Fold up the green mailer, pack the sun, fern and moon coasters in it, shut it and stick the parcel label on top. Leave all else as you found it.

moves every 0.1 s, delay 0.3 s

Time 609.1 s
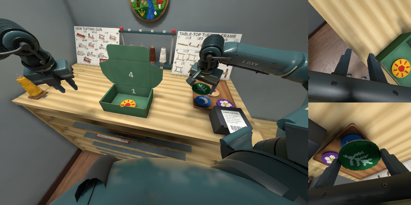C545 R551576347523592531420500561086e609531306 L410567336486594531592500540035e381521253

R437501486499490500500
R437501488500489501500e444490531
R437500493500490501500e443490526
R437500500500492501500e441492521
R437501507499495501500
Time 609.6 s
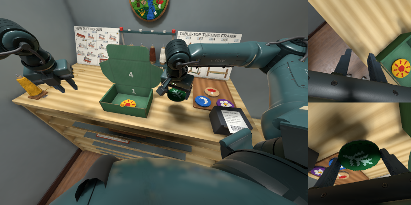C545 R519577338517593534410501544086e584527325 L410567336486594531592500540035e381520253

R438501512
R438500515
R438501516
R440507516
R446517514
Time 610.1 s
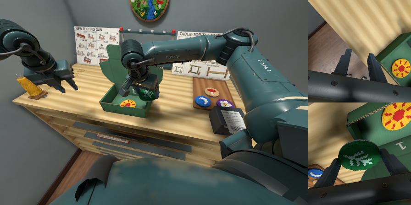C545 R486577342514593534407501537086e552525333 L410567336486594531592500540035e381521253

R465536509
R485550505
R497546503
R500530502
R501517501
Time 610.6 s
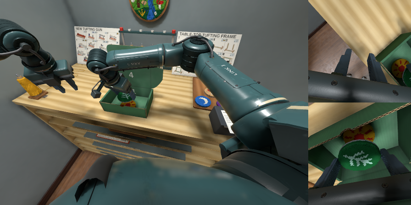C545 R463590347514593534407501537086e530532331 L410567336486594532592500540035e381521253

R501510500501500500517
R501505501
R500502500500500500500
hold
hold
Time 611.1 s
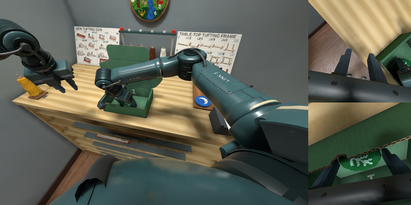C545 R463600348514593535407500537100e529537331 L410567336486594532592500540035e381521253

hold
R500475501
R502452500
R513444497
R526454493
R541471491
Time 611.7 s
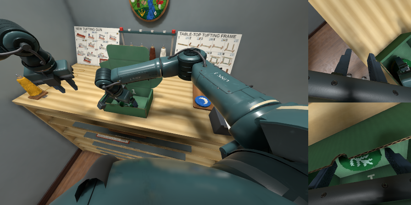C545 R463593348514593535407500537103e530532331 L410567336486594531592500540035e381521253

R552487488
R557497487498504501500
R558499487496509503500
R559500487494512504500
R559500490494513504500
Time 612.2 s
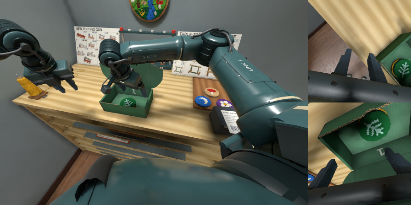C545 R482577343513593535407499537103e552525333 L410567336486594532592500540035e381521253

R559501497494513504500
R559501506494513504500
R558501515494513504500
R556501521494513504500e547506471
R555502522495513504500e541505470
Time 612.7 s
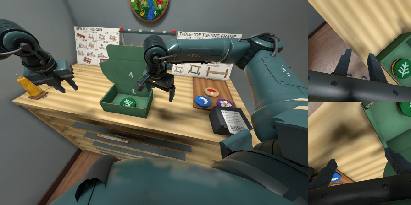C545 R512577339512597523417496556103e584529325 L410567336486594532592500540035e381521253

R556502520495513504500
R557503516495513504500
R558506513495513504500
R557511510495513504500
R553517509495512504500
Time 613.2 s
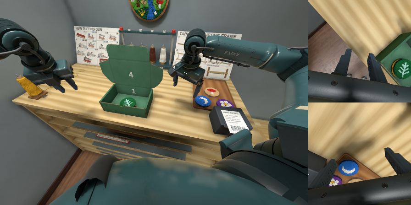C545 R542577349507599511433497574103e607532309 L410567336486594532592500540035e381521253

R539522507496510504500
R524523505497508503500
R511515503
hold
R500501500
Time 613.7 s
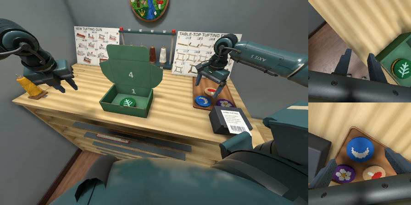C545 R568587354500600500451500587103e616536297 L410567336486594532592500540035e381521253

hold
R500502500
R500515501
R500529501
R500537501
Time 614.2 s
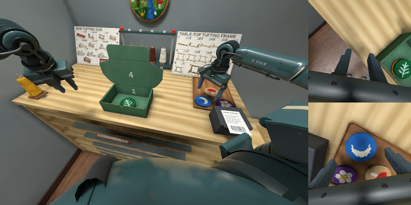C545 R569588355500600500452500588103e616536296 L410567336486594531592500540035e381521253

R500535500
R501522500
R500507500500501500500
R500500500
R500500500500500500476
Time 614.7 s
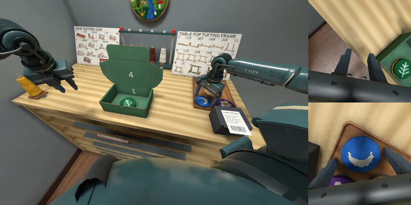C545 R569603355500600500452500588103e616538297 L410567336486594531592500540035e381521253

hold
hold
hold
hold
hold
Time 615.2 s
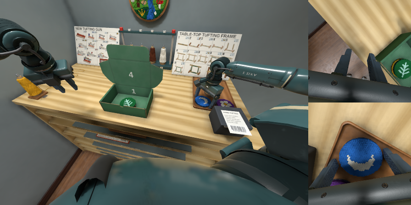C545 R569604355500600500452500588088e616538297 L410567336486594531592500540035e381521253

R500498500
R500490500500500500490
R499480500
R499469500
R500465500
R500476500
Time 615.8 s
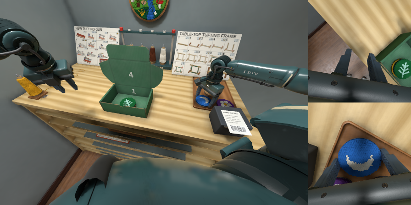C545 R569600355500600500452500588086e616538297 L410567336486594531592500540035e381521253

R500491500
hold
hold
R492478495500498500500
R481460491500496500500
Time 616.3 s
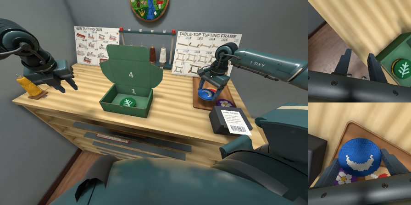C545 R569590355500600500453500588086e616537296 L410567336486594531592500540035e381521253

R463465490500493500500e488491518 Le500501500
R448483491499492500500
R440493492499491500500
R438498490499491500500
R440499486500491501500
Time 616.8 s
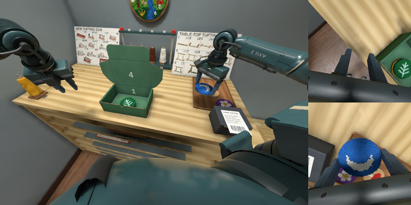C545 R555577351500600500445500584086e611534303 L410567336486594532592500540035e381521253

R441499481500491501500e468493528
R443500477500491501500e466491526
R443500477500491500500
R442500484500491500500
R440500493500491501500
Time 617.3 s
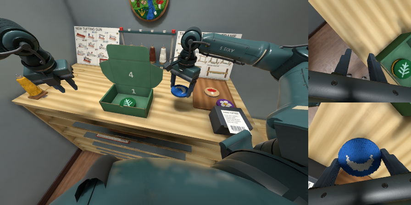C545 R524577343500600500432501573086e594530319 L410567336486594531592500540035e381521253

R440500503500491501500
R440500510500491501500
R440500514e440496512
R441501515e441496507
R442504515e442498502
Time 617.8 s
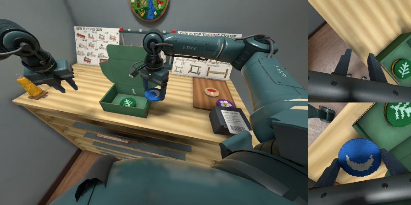C545 R493577340501600499421501561086e566528332 L410567336486594531592500540035e381521253

R445512514
R462530510
R480545506
R495542504
R500529502
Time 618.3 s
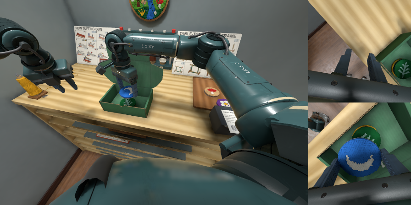C545 R465582347501600499420501560086e538529333 L410567336486594532592500540035e381521253

R501517501
R501511500500500500517
hold
R500502500
hold
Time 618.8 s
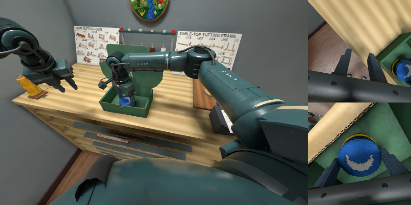C545 R463596348500600500420500560086e536537333 L410567336486594532592500540035e381521253

hold
hold
R500479500
R501458500
R506448499
R514453497499501501500
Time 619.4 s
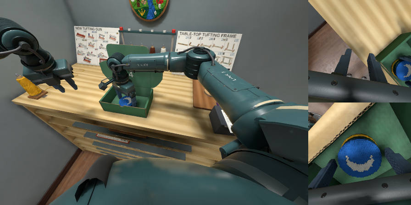C545 R463594348500600500420500560103e536535333 L410567336486594531592500540035e381521253

R528463495498509505500
R540474492496518509460
R547483490495523512460
R547486490495523512460
R540490491495520510460
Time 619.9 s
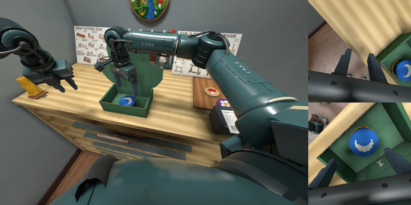C545 R471573346495600499425497567103e551527333 L410567336486594532592500540035e381521253

R530493493496515508460
R516497496498508504462
R505499499
hold
hold
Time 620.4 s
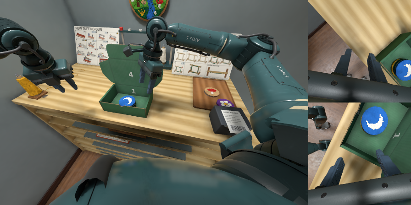C545 R491567341475597497453491588060e577529328 L410567336486594532592500540035e381521253

hold
hold
B500502497
B501507492
B501512485
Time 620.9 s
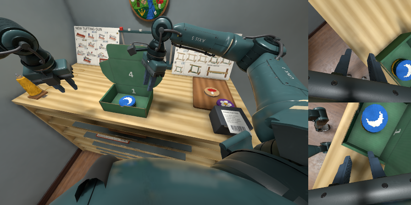C545 R492567341475597496454491588035e577529328 L410567336486594531592500540035e381521253

B502516479
B502520473
B503524469
B503527464
B504530460
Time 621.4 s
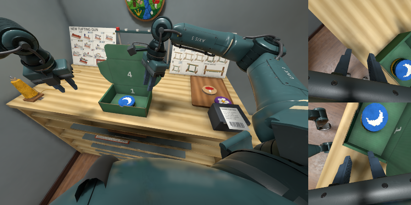C545 R492567341475597496454491588035e577529328 L410567336486594531592500540035e381521253

B504533456
B505536453
B505537451
R500500500 B505538450
B505538449
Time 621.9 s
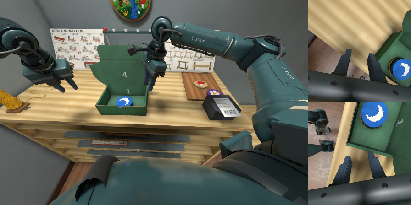C545 R492567341475597496454491588035e577529328 L410567336486594531592500540035e381521253

B505538449
B505537450
B505536452
B505535455
B504532458
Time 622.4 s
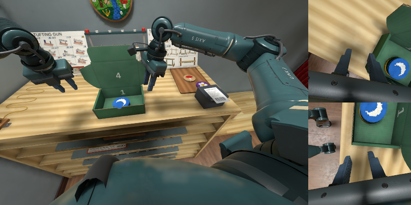C545 R492567341475597496454491588035e577529328 L410567336486594531592500540035e381521253

B503529461
B503525466
B503522471
B502518476
B501514482
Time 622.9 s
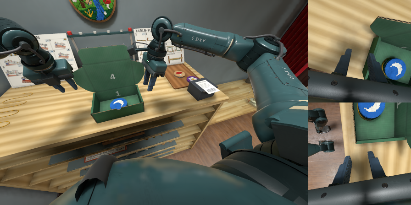C545 R492567341475597496454491588035e577529328 L410567336486594531592500540035e381521253

B501509488
B500504494
hold
hold
hold
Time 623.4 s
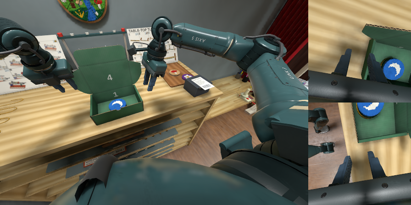C545 R492567341475597496454491588035e578529328 L410567336486594531592500540035e381521253

hold
R497497523496501505500 L498497498495494490505
R494493545492502509500 L497493495490487481500
R495489555490503511500 L496491495488484477500
R497486554491503512500 L496491495488485476500
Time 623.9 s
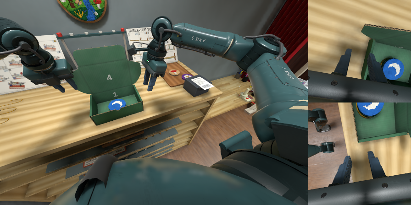C545 R491567345473596495454492589035e577529329 L409566336490595529590496543039e381521253

R499483553491504512500 L496490494488485476500
R498482551492503511500 L496491494488485476500
R491487540493502510500 L496492495488485477500
R484494526495502507500 L495492495488485477500
R487498512497502504500 L496491495488484477500
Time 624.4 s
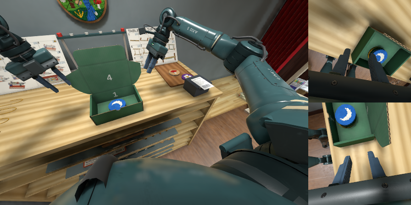C545 R490559373454586480460499592035e566531332 L407561332527596509567474569040e381524254

L495491494488484476500
L496491494488485476500
L496491494488485477500
L496491495488485477500
L495491494488485477500
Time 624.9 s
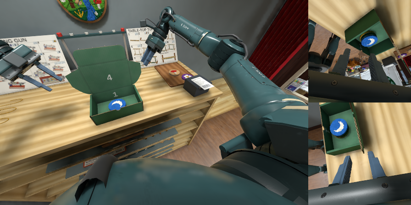C545 R485557380447582477462502592035e557531333 L405557330564577503531470590040e381530255

L495492494488485476500
L496491494488485476500
L496491495488485477500
L496491494488485477500
L496491494488484476500e487515470
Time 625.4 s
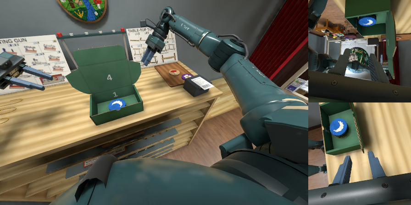C545 R485557380447582477462502593035e557531333 L403552327589545512494486599040e377538249

L496491494488484476500e487512468
L496491494488485476500
L496492496485486477500
L499494503474490479500
L504496511462496481500
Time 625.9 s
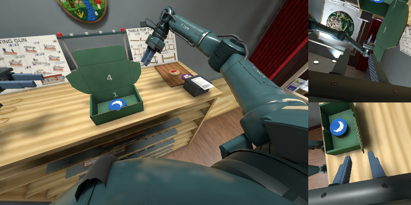C545 R485557380447582477462502593035e557531333 L400547324594509533466517593040e371545234

L507497516456500481500
L507497517455501481500
L506497515455501481500
L506497515455500481500e504489513
L506497516454500481500e505487513
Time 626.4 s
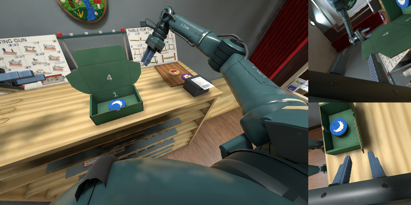C545 R485557380447582477462502593035e557531333 L402545329592500540476579556040e371545234

L507497516454500481500
L506498515455500481500
L506498515455500481500
L506496515455501481500
L506496515455501481500
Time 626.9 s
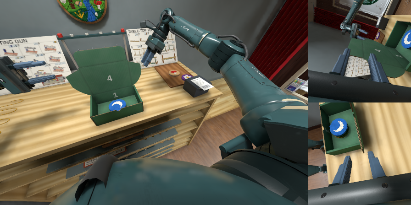C545 R485558380447582477462502593035e557532333 L405545337592500540510597478040e373541242

L506497516454500481500
Re500500499 L506498516454500481500e509489516
L507497516455500481500
L506497514458500482500
L504498509473500489500
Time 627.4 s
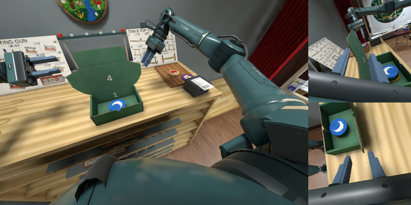C545 R485558380447582477462502593035e557531333 L408542345592500540536541416040e378536251

L501499503490500496500
hold
L500500500500500500500
L500501500
R499502500500500500495 L501501501500500500495
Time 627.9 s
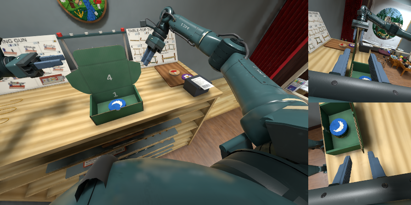C545 R485557380447582477462502593035e557531333 L410541349592500540540499408040e381533255

R494511498 L507500506499500500500
R489520495499499500495 L514500512498500499495
R487525493499499499500 L519500514498500499500
R486524493499499499495 L520501512498500499495
R488520494 L518500508
R491514496500499500495 L513500506499500499495
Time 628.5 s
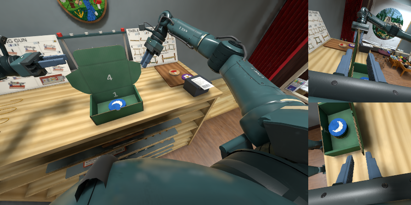C545 R482563378448582476461502592026e556534334 L414541352592500540540496408032e383534259

R495508498 L507500503
R498503499500500500495 L503500501499500500495
R500500500
R501499500500500500497 L499499500500500500495
hold
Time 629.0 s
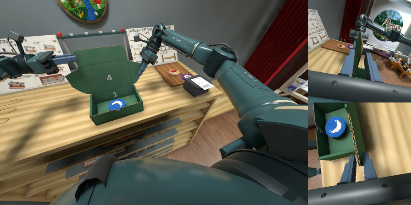C545 R477571376449582475460503592011e554537334 L421541356592500540539494408018e385534261

R500500500500500500497 L500500500500500500497
hold
L500500500500500500497
hold
L500500499502500501500
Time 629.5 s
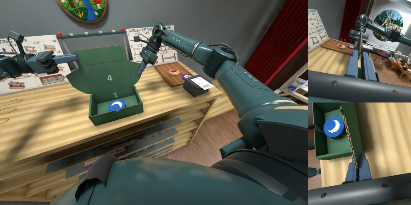C545 R478571376448582475460503592002e554537334 L421541356592500540539494408008e385534261

R500500500500500500505 L502500496513499506500
L504501492525499511497
L504502489531500513500e490503486
L504504490533500514500e492502488
L504506491533499514505
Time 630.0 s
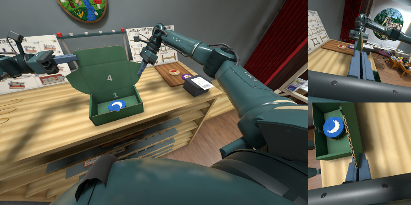C545 R478571376448582475460503592002e554537334 L422541355592500540540507409002e383534258

L504507491533499514500
L503508492533499514500
L503510493533499514500
L503511495533499514500
L502512496533499514500
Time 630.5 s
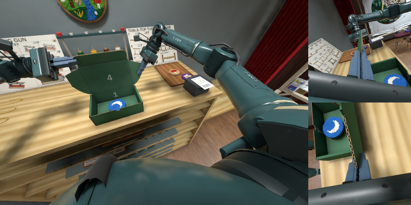C545 R478570376448582476460502592002e555537334 L424543349592500539530565430002e379537252

L501513497532499515500
L501514498532499515500
L500515500533498514500
L500515501533498514500e501512500
L499515503532498514500e502510501
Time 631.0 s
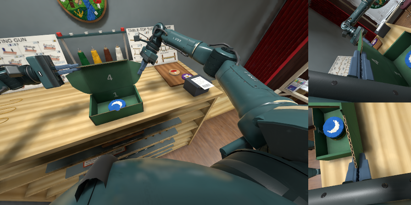C545 R478570376448582475461503592002e555537334 L425548346592500539509598480002e377544250

L499515504531499514500e504512504
L498515506532499514500e505512504
L497515507532499513500
L497514508531498513500
L497513508529498513500
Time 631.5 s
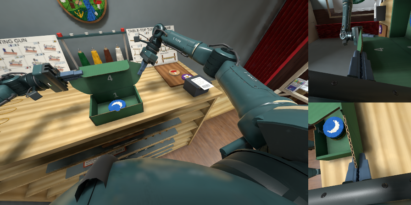C545 R478571376448582475461503592002e555537334 L425555347592500539484591538002e379551251

L498510506518499509500
L499506503506499503500
hold
hold
L500500500500500500500
